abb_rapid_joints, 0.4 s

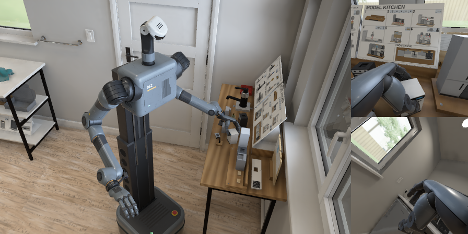R joints -42 14 8 114 -6 8 26, 401 -441 1074, 70 -13 -70, 69 -13 71, 63, tips 17 7 124, 27 86 125, 6 86 125, -16 86 121. L joints -39 12 16 103 37 -19 36, 314 499 922, 53 -30 -79, -52 -85 -2, 49, tips 17 -12 124, 26 -77 125, 6 -77 125, -15 -77 121. Torso joints 904. Base. Camera 1099 -911 2240, -54 58 -61, 72 69 2
T_ROB_R: MoveAbsJ [-41.7,13.5,7.6,113.6,-6.5,7.8,25.9], vmax, fine, tool0;
T_ROB_R: g_MoveTo 63.1;
T_ROB_R: Set_thumb [17.0,6.6,123.6];
T_ROB_R: Set_index [27.1,86.0,124.6];
T_ROB_R: Set_middle [5.6,86.3,124.7];
T_ROB_R: Set_ring [-16.1,86.1,121.0];
T_ROB_L: MoveAbsJ [-38.9,12.4,16.1,102.5,37.5,-19.0,35.6], vmax, fine, tool0;
T_ROB_L: g_MoveTo 49.3;
T_ROB_L: Set_thumb [16.9,-11.7,123.7];
T_ROB_L: Set_index [26.3,-77.4,124.9];
T_ROB_L: Set_middle [5.6,-77.5,124.9];
T_ROB_L: Set_ring [-15.3,-76.9,121.2];
Set_torso [904.4];
Set_base [0.0,0.0,0.0];

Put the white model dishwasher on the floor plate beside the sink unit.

T_ROB_R: MoveAbsJ [-41.7,13.6,7.6,113.6,-6.4,7.9,26.0], vmax, fine, tool0;
T_ROB_R: g_MoveTo 63.0;
T_ROB_R: Set_thumb [16.9,6.4,123.6];
T_ROB_R: Set_index [27.4,85.6,124.6];
T_ROB_R: Set_middle [5.6,86.5,124.8];
T_ROB_R: Set_ring [-16.4,86.0,120.9];
T_ROB_L: MoveAbsJ [-40.8,12.0,16.6,106.8,35.4,-21.3,38.1], vmax, fine, tool0;
T_ROB_L: g_MoveTo 31.6;
T_ROB_L: Set_thumb [17.8,-36.3,119.5];
T_ROB_L: Set_index [25.3,-64.8,122.7];
T_ROB_L: Set_middle [5.6,-68.9,122.6];
T_ROB_L: Set_ring [-15.3,-73.9,120.3];
